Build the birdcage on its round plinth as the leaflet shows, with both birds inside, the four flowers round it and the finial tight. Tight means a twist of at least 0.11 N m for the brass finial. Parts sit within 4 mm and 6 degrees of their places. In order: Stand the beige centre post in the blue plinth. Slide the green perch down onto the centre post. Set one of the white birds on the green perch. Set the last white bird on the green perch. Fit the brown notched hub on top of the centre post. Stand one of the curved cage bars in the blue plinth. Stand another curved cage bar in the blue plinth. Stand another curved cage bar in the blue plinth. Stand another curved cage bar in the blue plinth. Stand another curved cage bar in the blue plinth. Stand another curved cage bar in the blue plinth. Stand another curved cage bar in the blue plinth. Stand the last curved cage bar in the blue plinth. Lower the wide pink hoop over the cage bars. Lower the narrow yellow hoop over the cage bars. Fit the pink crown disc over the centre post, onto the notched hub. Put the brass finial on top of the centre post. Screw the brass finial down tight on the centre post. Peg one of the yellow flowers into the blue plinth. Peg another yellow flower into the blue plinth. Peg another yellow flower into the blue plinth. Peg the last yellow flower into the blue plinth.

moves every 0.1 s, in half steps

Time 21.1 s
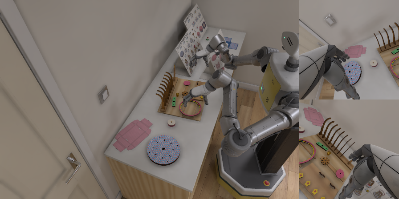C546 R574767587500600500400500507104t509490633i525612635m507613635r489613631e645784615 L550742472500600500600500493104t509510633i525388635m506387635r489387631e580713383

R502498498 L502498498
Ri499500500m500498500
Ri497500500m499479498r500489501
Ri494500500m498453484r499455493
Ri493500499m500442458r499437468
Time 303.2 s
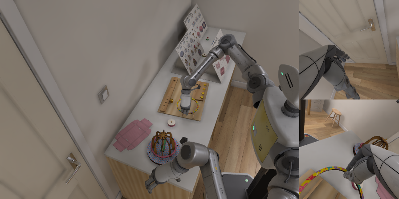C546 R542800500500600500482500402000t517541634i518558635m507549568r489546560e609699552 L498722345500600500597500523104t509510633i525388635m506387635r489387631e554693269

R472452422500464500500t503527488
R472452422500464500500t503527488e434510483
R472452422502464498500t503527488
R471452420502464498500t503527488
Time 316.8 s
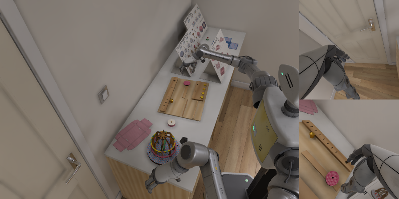C546 R554793602500600500400500506069t512508634i526594635m507593635r489544571e646739546 L498722346500600500597500523104t509510633i525388635m506387635r489387631e554693269

R500496494
hold
hold
hold
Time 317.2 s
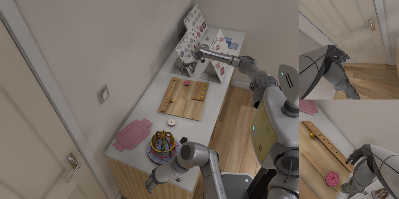C546 R554793601500600500400500506069t512508634i526594635m507593635r489544571e646739546 L498722345500600500597500523104t509510633i525388635m506387635r489387631e554693269

R504512498
R504530498
R504548498
R502558498
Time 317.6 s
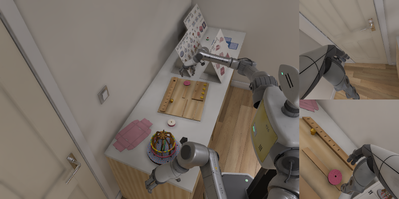C546 R555801601500600500400500506069t512508634i526594635m507593635r489544571e645742545 L498722345500600500597500523104t509510633i525388635m506387635r489387631e554693269

R502558498
R502548498
R502538498
R502524498
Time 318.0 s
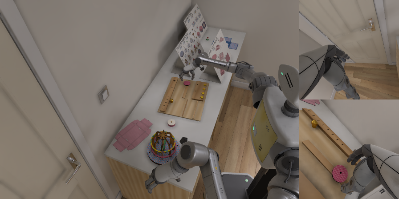C546 R554811601500600499400500506069t512508634i526594635m507593635r489544571e642747543 L498722346500600500597500523104t509510633i525388635m506387635r489387631e554693269

R502510498
hold
R502498498
hold
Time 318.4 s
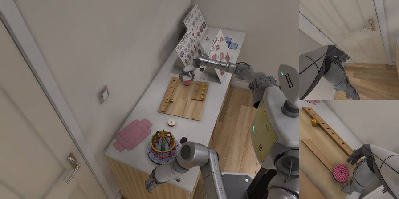C546 R554813601500600500400500506069t512508634i526594635m507593635r489544571e641748542 L498722345500600500597500523104t509510633i525388635m506387635r489387631e554693269

R502498496
R501508490
R501520484
R501524488
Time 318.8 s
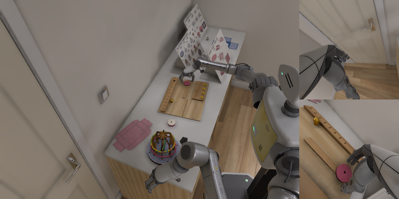C546 R554816599500600500400500506069t512508634i526594635m507593635r489544571e642750541 L498722345500600500597500523104t509510633i525388635m506387635r489387631e554693269

R502522494502500500500
R502514496
hold
hold
Rt500502500i500498500m500498500
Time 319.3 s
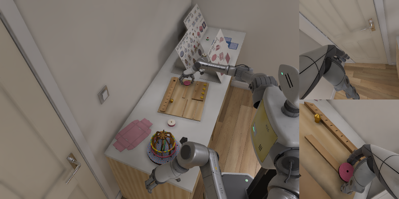C546 R554819599500600500400500506069t512508634i526594635m507593635r489544571e641752541 L498722346500600500597500523104t509510633i525388635m506387635r489387631e554693269

Rt501505500i500495500m500495500
Ri500495500
Rt501505500i500495500m500495500
Rt501504500i500495500m500495500
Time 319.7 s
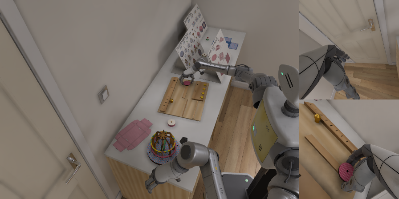C546 R554819599500600501400500506058t513514634i526588635m507588635r489544571e641752541 L498722345500600500597500523104t509510633i525388635m506387635r489387631e554693269

Rt501504500i500495500m500495500
Rt501504500i500495500m500495500
Rt500499500i500495500m500495500
Rt500499500i500499500m500499500
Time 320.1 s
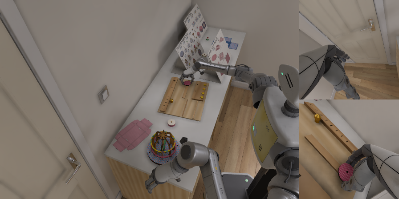C546 R554819599500600501400500506052t513514634i526583636m507582635r489544571e641751541 L498722345500600500597500523104t509510633i525388635m506387635r489387631e554693269

Rt500508499i499498499m500498499r500500499
Rt501516498i499496499m500496498r500500497
Rt502520497i499492499m500493498
Rt501517497r500500497
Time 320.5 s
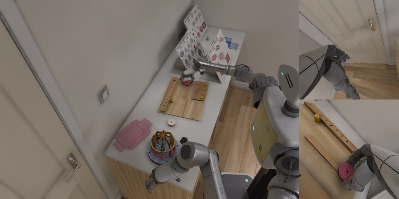C546 R554819599500600501400500506050t513517634i525584635m507583635r489544569e641751541 L498722345500600500597500523104t509510633i525388635m506387635r489387631e554693269

Rt501517498i499490499m500491499r500500497
R502496498t501517498r500500497
R502486498t501517498m500491498r500500497
R502478498t501518498r500501497
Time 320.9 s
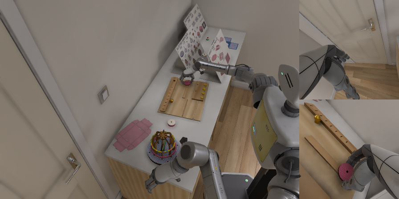C546 R554817599500600501400500506049t513517634i526583635m507582635r489544565e642751541 L498722346500600500597500523104t509510633i525388635m506387635r489387631e554693269

R502474498t501518497r500501497
R502476498t501518497r500501497
R500484498t501518497
Rt501518497r500501498
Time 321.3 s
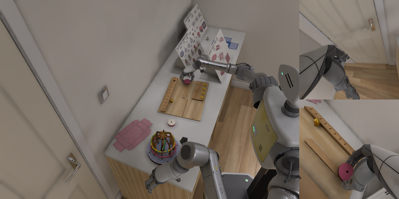C546 R554814599500600501400500506049t513517634i526583635m507582635r489545561e643749542 L498722345500600500597500523104t509510633i525388635m506387635r489387631e554693269

Rt501518497
Rt501518497r500502499
R502496496t501518497
R499488486t501518497
R494480470t501518497
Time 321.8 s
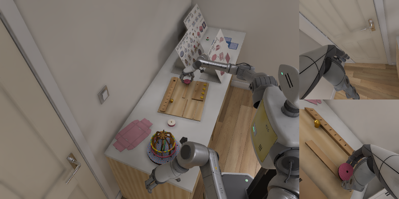C546 R554813598500600501400500506049t513517634i526583635m507582635r489547560e644749541 L498722346500600500597500523104t509510633i525388635m506387635r489387631e554693269

R484472447500494502500t501518497
R476468426500486502500t501518497
R471466412500482500500t501518497
R468464404498480500500t500518497
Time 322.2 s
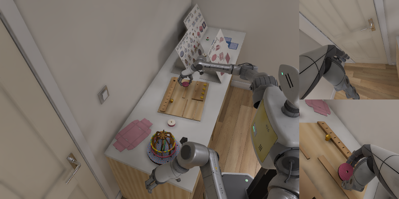C546 R548806581500600501400500496049t513517634i526583635m507582635r489547560e649749541 L498722345500600500597500523104t509510633i525388635m506387635r489387631e554693269

R468464402498478500500t500518497
R468466400498478500500t500518497
R468466400498478500500t500518497
R468464400498478500500t500518497
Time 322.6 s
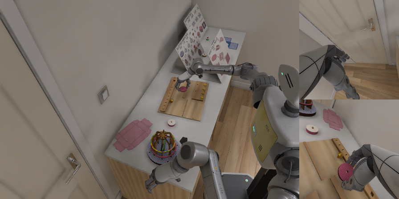C546 R540799559500600501402500480049t513517634i526583635m507582635r489547560e649748541 L498722345500600500597500523104t509510633i525388635m506387635r489387631e554693269

R466464400498478500500t500518497
R466466400498478500500t500518497
R468466400498478500500t500518497
R468466400500478500500t500518497
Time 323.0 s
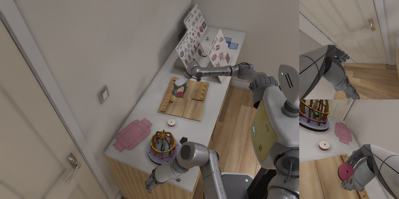C546 R532791538500600501407500464049t513517634i526583635m507582635r489547560e644747542 L498722345500600500597500523104t509510633i525388635m506387635r489387631e554693269

R466466400500478500500t500518497
R468466400498478500500t500518497
R468466400498478500500t500518497e442508497
R468466402498480500500t500518497e435512493
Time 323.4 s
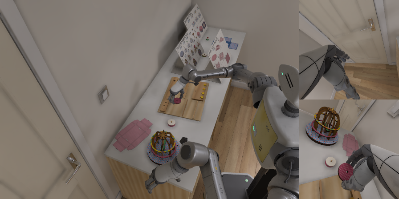C546 R525785516500600501414501449049t513517634i526583635m507582635r489547560e633748543 L498722345500600500597500523104t509510633i525388635m506387635r489387631e554693269

R466466402498480500500t500518497i500491499
R466468402498478500500t500518497
R468468400498478500500t500518497
R468468400498480502500t500518497
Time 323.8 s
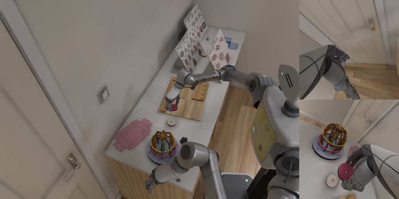C546 R517778494500600501423501436049t513517634i527583635m507582635r489547560e617749541 L498722345500600500597500523104t509510633i525388635m506387635r489387631e554693269

R468468400500480502500t500518497
R468470400500478500500t500518497e409512467
R468472402498478500500t500518497
R468474400498478500500t500518497
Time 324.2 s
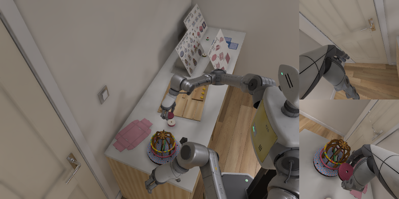C546 R509772472500600501434501424049t513517634i527583635m507582635r489547560e598751535 L498722345500600500597500523104t509510633i525388635m506387635r489387631e554693269

R468476400498480500500t500518497i498491499
R468478402498480502500t500518497
R470484408500480502500t500518497
R473490416500484502500t500518497
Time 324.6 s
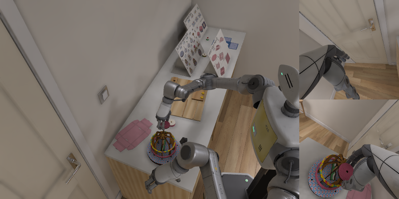C546 R502769451499600502447501415049t513517634i526583636m507582635r489547560e579751525 L498722345500600500597500523104t509510633i525388635m506387635r489387631e554693269

R478502430498490500500t500518497
R486512447498496500500t500518497
R494520472t500518497
R499520490t500518497
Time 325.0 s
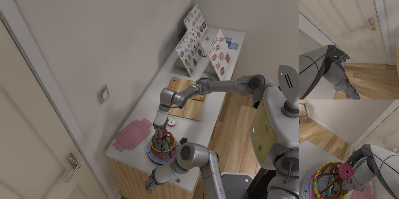C546 R498772442500600501449501414049t513517634i526583636m507582635r489547560e571753517 L498722345500600500597500523104t509510633i525388635m506387635r489387631e554693269

R502514500t500518497
R502504502t500518497
Rt500518497e500508494
Rt500518497
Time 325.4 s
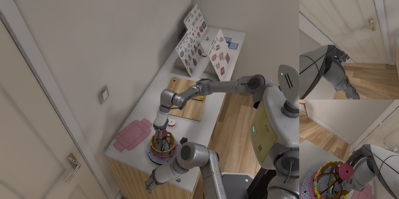C546 R498773442499600501449500414049t513517634i526583636m507582635r489547560e572754516 L498723345500600500597500523104t509510633i525388635m506387635r489387631e554693269

Rt500518497
Rt500518497
Rt500518497
R502498502t500518497
R502500504t500518497
Rt500518497
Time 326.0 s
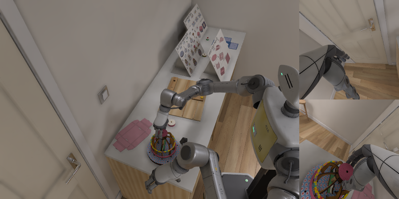C546 R498773442499600501449500414049t513517634i526583636m507582635r489547560e572755516 L498722345500600500597500523104t509510633i525388635m506387635r489387631e554693269

Rt500518497
Rt500518497
Rt500518497m499493498
Rt500518497
Rt500518497
Rt500518497
Rt500518497
R502500500t500518497
R502502500t500518497
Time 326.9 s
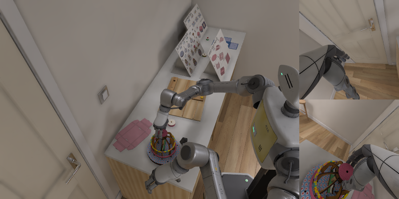C546 R498773442499600501449500414049t513517634i526583636m506582635r489547560e572755516 L498722345500600500597500523104t509510633i525388635m506387635r489387631e554693269

R504504500t500518497
R504506500t500518497
R502504500t500518497
Rt500518497
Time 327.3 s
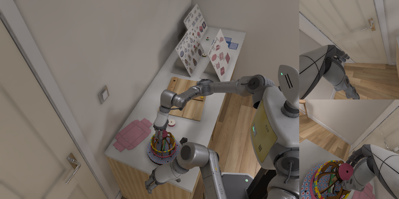C546 R498775442499600501449500414049t513517634i526583636m506582635r489547560e573755516 L498722345500600500597500523104t509510633i525388635m506387635r489387631e554693269

Rt500518497
Rt499518497
Rt499518497
R502502500t499518497
R502508500t499518497
R502510500t499518497
R502510502t499518497
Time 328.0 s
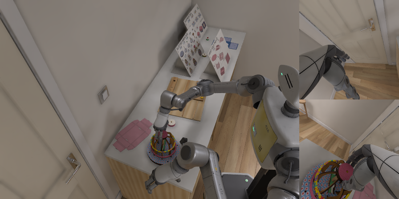C546 R498776442499600501449500414049t513517634i526583636m506582635r489547560e573756516 L498722345500600500597500523104t509510633i525388635m506387635r489387631e554693269

R504508502t499518497
Rt499518497
Rt499518497
Rt499518497m501493499
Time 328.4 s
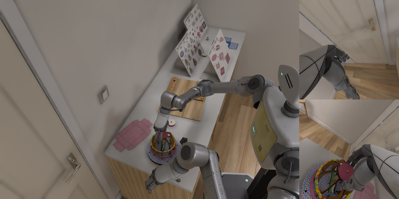C546 R499778442499600501449500414049t513517634i526583636m506582635r489547560e574757516 L498722345500600500597500523104t509510633i525388635m506387635r489387631e554693269

Rt499518497
Rt499509499i500495499m500496499
Rt500499500i499500500m499500500
Ri500501500
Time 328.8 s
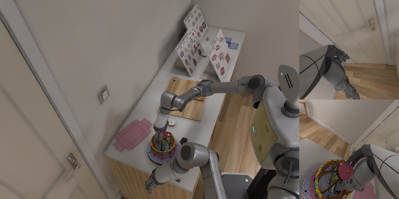C546 R499778442499600501449500414051t513516634i526583636m507583635r489547560e574757516 L498722345500600500597500523104t509510633i525388635m506387635r489387631e554693269

Rm500501500
Rt500500499i500501500m500501500
Rt500499500i500502500m500502500
Rt499496500i500506500m500506500
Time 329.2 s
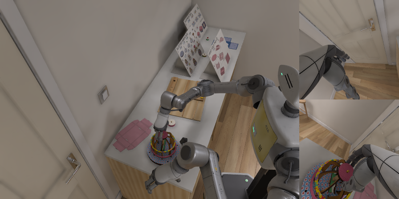C546 R499778442499600501449500414053t513515634i526585636m506584635r489547560e574757516 L498722345500600500597500523104t509510633i525388635m506387635r489387631e554693269

Rt499493500i500508500m500508500r500498505
Rt499495500m500507500
Rr500499506
Rr500499506
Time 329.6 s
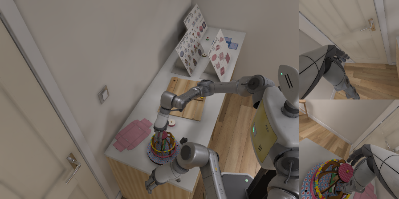C546 R499778442499600501449500414067t512509634i526593636m506592635r489545565e574757516 L498722345500600500597500523104t509510633i525388635m506387635r489387631e554693269

Rr500499505
R502496500t500501500r500498504
R502490500r500499502
R502480502
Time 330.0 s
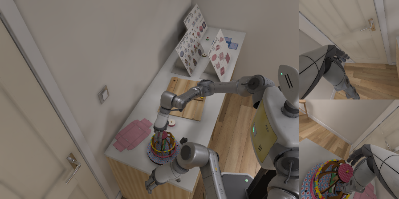C546 R499777442499600501449500414068t512509634i526593636m506593635r489543571e574756516 L498722345500600500597500523104t509510633i525388635m506387635r489387631e554693269

R502470502
R505464518500498500500
R508462546500496500500
R512476571500496500500t501503500i500497500m501496500
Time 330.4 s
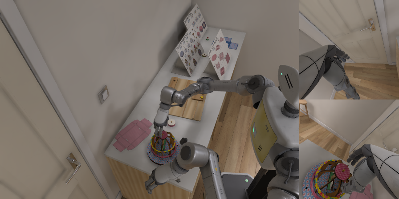C546 R499770446499600501450500413067t512509634i526593636m506593635r489543571e574752520 L498723345500600500597500523104t509510633i525388635m506387635r489387631e554693269

R517504589500496498500t501507500i500494500m501493500
R518522597500494498500t502510500i500491500m500490500
R516532597500494500500t502511500i500490500m500489500
R516536597500496500500t501509500i500495500m500495500e553498532
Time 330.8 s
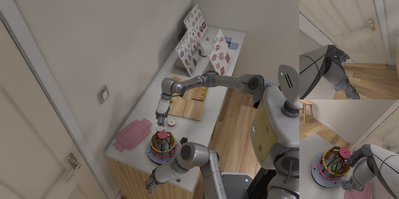C546 R502774467499600501454500411048t513519634i526584636m507582635r489543571e585749530 L498722345500600500597500523104t509510633i525388635m506387635r489387631e554693269

R516536595500496500500t500502500i500495500m500495500e548498526
R516536593500494500500t500502500i500496500m500498500e542494525
R516536593500494498500m500497499e536492521
R516534595502494498500t500499500m500499500
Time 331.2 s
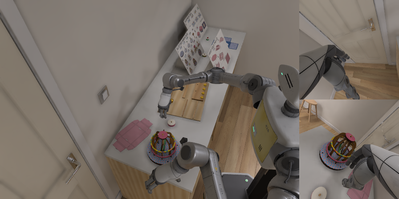C546 R505781485499600500457499410040t514522634i526579636m507578635r489543571e596748536 L498722345500600500597500523104t509510633i525388635m506387635r489387631e554693269

R518534595502494500500t500501500i500498500m500499500
R518536595500496500500i500500499m500501500
R516536593500496500500
R516534593502494500500i500501500
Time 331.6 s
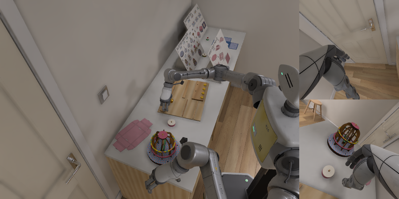C546 R509789507499600499461499408038t514523634i526577635m507577635r489543571e603746540 L498722345500600500597500523104t509510633i525388635m506387635r489387631e554693269

R516534593502494500500
R516536593502496500500
R516536593502496500500
R517532587502494498500
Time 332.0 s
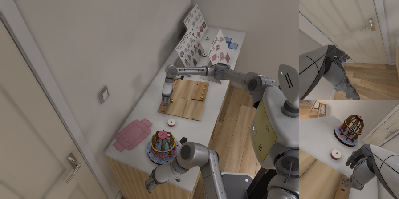C546 R512799530499600499465499406038t514524634i526578635m507578635r489543571e603744541 L498722345500600500597500523104t509510633i525388635m506387635r489387631e554693269

R515530579
R511528565502498500500
R510526553502498500500
R507520540
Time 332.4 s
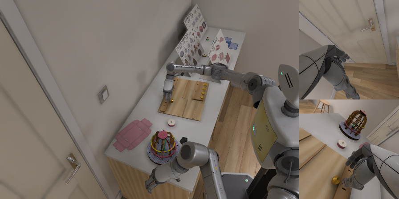C546 R515806546499600499468499405038t514524634i526578635m507578635r489543571e599744540 L498722346500600500597500523104t509510633i525388635m506387635r489387631e554693269

R506518524
R503512510
R502502502
hold
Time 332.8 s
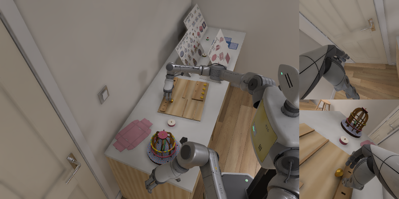C546 R515809550500600499468499405038t514524634i526578635m507578635r489543571e597744539 L498722345500600500597500523104t509510633i525388635m506387635r489387631e554693269

hold
hold
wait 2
R500496496
hold
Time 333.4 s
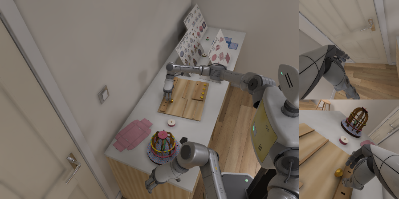C546 R515809550500600500468500405038t514524634i526578635m507578635r489543571e597744539 L498722345500600500597500523104t509510633i525388635m506387635r489387631e554693269

hold
hold
R512504495
R519512492
R517520493
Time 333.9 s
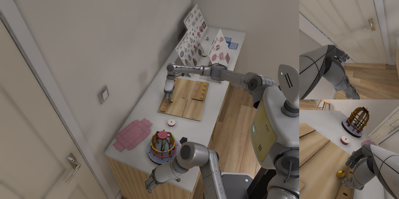C546 R517810549500600500468500405038t514524634i526578635m507578635r489543571e599745539 L498722345500600500597500523104t509510633i525388635m506387635r489387631e554693269

R514526495500498500500
R508524497
R504518498
R502508496
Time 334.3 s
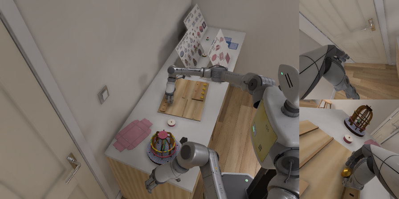C546 R518816549500600499469499405038t514524634i526578635m507578635r489543571e599747538 L498722345500600500597500523104t509510633i525388635m506387635r489387631e554693269

R502500498
hold
Rt500503500i500496500m500497500
Rt501504500i500495500m500496500
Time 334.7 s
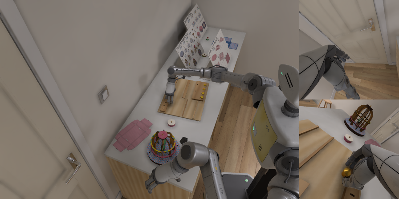C546 R518816549500600500468500405035t514525634i526576635m507577635r489543571e599747538 L498722345500600500597500523104t509510633i525388635m506387635r489387631e554693269

Rt501504500i500495500m500496500
Rt501504500i500495500m500496500
Rt501503500i500495500m500496500
Rt501503500i500495500m500496500
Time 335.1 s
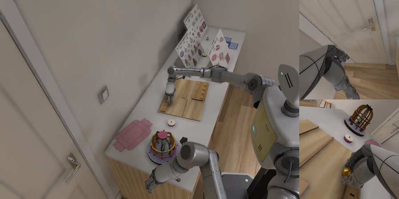C546 R518816548500600500468500405025t515529634i526570636m507571635r489543571e599747538 L498722345500600500597500523104t509510633i525388635m506387635r489387631e554693269

Rt501503500i500495500m500496500
R502498498t501504500i500497500m500496500
Rt500499500i500500499m500496500
Rm500496500
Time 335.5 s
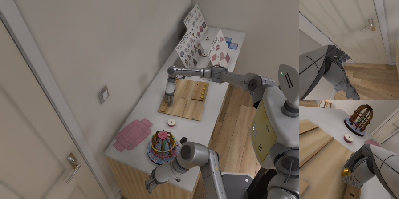C546 R518816548500600500468500405022t515530634i526568635m507567635r489543571e599747538 L498722345500600500597500523104t509510633i525388635m506387635r489387631e554693269

Rt500502500i499497500m500501500
Rt501510498i499494499m500499499r500500499
Rt502515496i499492498m500497498r500500497
Rt501511497i499494498
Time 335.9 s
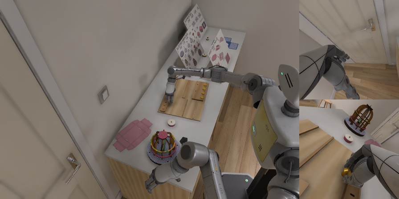C546 R518816548500600500468500405019t515532634i526567636m507567635r489543570e599747538 L498722345500600500597500523104t509510633i525388635m506387635r489387631e554693269

Rt501511497i499493498m500496498r500500497
Rt501511498r500500497
R502492498t501511497r500500497
R502482498t501512497i498492498r500500497
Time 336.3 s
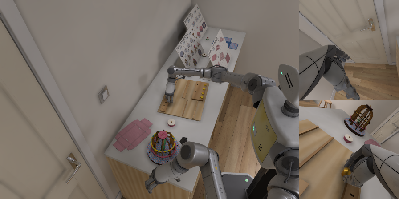C546 R518815548500600500468500405019t516532634i526567636m507567634r489543565e599747538 L498722345500600500597500523104t509510633i525388635m506387635r489387631e554693269

R502474498t501512497m499496499r500501497
R502474498t501512497r500501497
R504480498t501513496i499491497m500495498r500501497
R504488498t501515496i499490497r500501498
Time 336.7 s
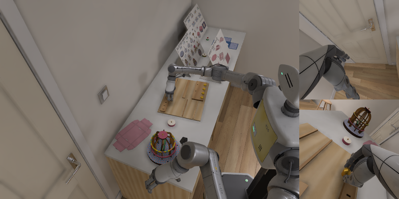C546 R518811548500600500468500405018t516532634i526567636m507566634r489545562e601746539 L498722345500600500597500523104t509510633i525388635m506387635r489387631e554693269

Rt501516495i498489496m500494498
Rt501516495r500502499
R502498498t501516495
R502488498t501516495
